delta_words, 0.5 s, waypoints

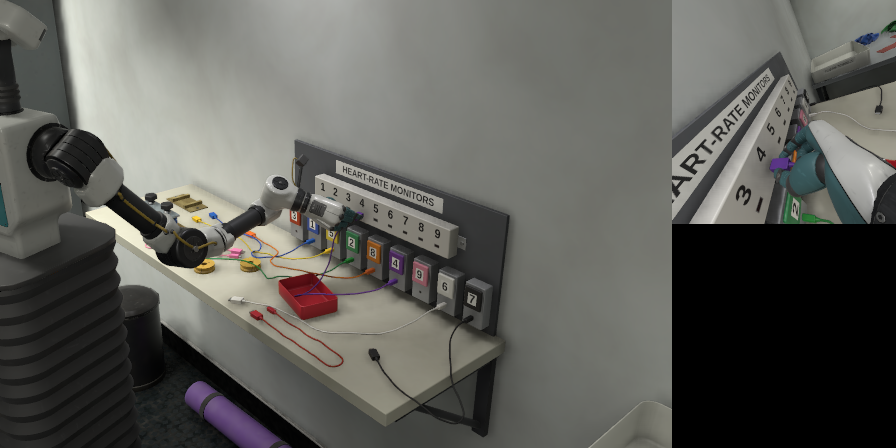R 58 768 1792, 71 44 55, 60 2 -80, 3, tips 14 35 124, 15 63 125, 7 45 63, -10 43 56, -22 41 51. Base. Camera 1829, 0 41 91, 100 -1 0

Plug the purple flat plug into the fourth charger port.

R right 6 up 3 away 3 tipaway 1 close 3t505530486i506468485m500500500r500500500l501499500 B500500500
